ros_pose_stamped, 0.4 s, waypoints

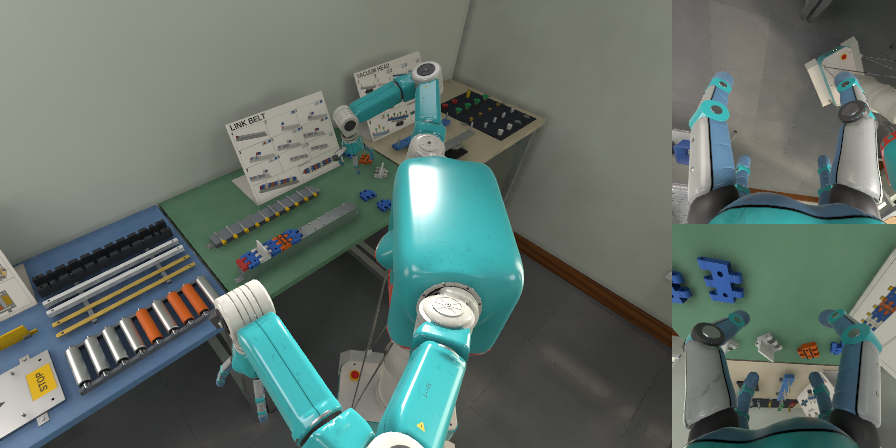R 242 -547 108, -21 -28 -94, 17 -95 25, 95, tips 0 -55 123, 55 0 123, 0 54 124, -54 0 123. L 368 363 251, 0 0 -100, 27 -96 0, 126, tips 0 73 123, 73 0 123, 0 -73 123, -73 0 123. Base. Camera 214 666 951, 6 -71 -70, -99 -10 2
right_pose: {position: {x: 0.2424, y: -0.5470, z: 0.1079}, orientation: {x: 0.981, y: 0.072, z: -0.116, w: 0.135}}
right_gripper: {position: 0.0954}
right_thumb: {thumb_x: 0.0000, thumb_y: -0.0548, thumb_z: 0.1232}
right_index: {index_x: 0.0552, index_y: 0.0000, index_z: 0.1232}
right_middle: {middle_x: 0.0000, middle_y: 0.0540, middle_z: 0.1235}
right_ring: {ring_x: -0.0543, ring_y: 0.0000, ring_z: 0.1234}
left_pose: {position: {x: 0.3679, y: 0.3633, z: 0.2514}, orientation: {x: -0.990, y: -0.138, z: -0.001, w: 0.001}}
left_gripper: {position: 0.1261}
left_thumb: {thumb_x: 0.0000, thumb_y: 0.0727, thumb_z: 0.1231}
left_index: {index_x: 0.0728, index_y: 0.0000, index_z: 0.1231}
left_middle: {middle_x: 0.0000, middle_y: -0.0728, middle_z: 0.1231}
left_ring: {ring_x: -0.0728, ring_y: 0.0000, ring_z: 0.1231}
base: {forward: 0.0000, left: 0.0000, turn_left: 0.000}

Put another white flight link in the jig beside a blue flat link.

right_pose: {position: {x: 0.1669, y: -0.5950, z: 0.0979}, orientation: {x: 0.963, y: -0.212, z: -0.137, w: 0.097}}
right_gripper: {position: 0.0958}
right_thumb: {thumb_x: 0.0000, thumb_y: -0.0551, thumb_z: 0.1232}
right_index: {index_x: 0.0548, index_y: 0.0000, index_z: 0.1232}
right_middle: {middle_x: 0.0000, middle_y: 0.0543, middle_z: 0.1235}
right_ring: {ring_x: -0.0538, ring_y: 0.0000, ring_z: 0.1232}
left_pose: {position: {x: 0.3684, y: 0.3628, z: 0.2507}, orientation: {x: -0.991, y: -0.135, z: -0.002, w: 0.003}}
base: {forward: 0.0001, left: 0.0000, turn_left: -0.001}
